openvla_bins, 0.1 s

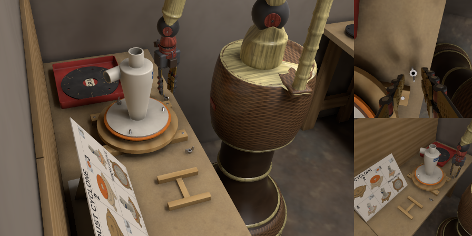R -44 -120 1572, -4 76 65, 84 -33 43, 34. Camera 992, 5 -76 -65

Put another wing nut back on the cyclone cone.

127 132 131 128 121 122 66
